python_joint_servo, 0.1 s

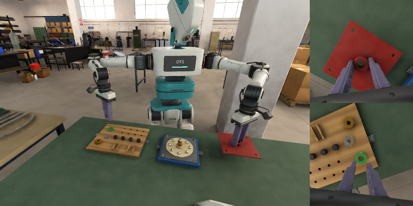R joints 97 102 -99 126 88 -89 72, 290 -446 88, 0 0 -100, -75 -66 0, 28. L joints 87 36 -94 81 -92 84 -113, 539 211 57, 0 1 -100, 37 -93 -1, 40. Torso joints 368. Base. Camera 1061 -263 539, -90 10 -43, 11 99 1
right.servo_j([1.695, 1.776, -1.728, 2.191, 1.528, -1.556, 1.260])
right.gripper.move(0.028)
left.servo_j([1.524, 0.623, -1.640, 1.406, -1.597, 1.473, -1.972])
left.gripper.move(0.040)
torso.move(0.368)
base.move(0.000, 0.000, 0.000)

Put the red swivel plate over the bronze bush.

right.servo_j([1.694, 1.780, -1.729, 2.193, 1.527, -1.554, 1.258])
left.servo_j([1.542, 0.526, -1.623, 1.420, -1.587, 1.503, -1.865])
left.gripper.move(0.000)
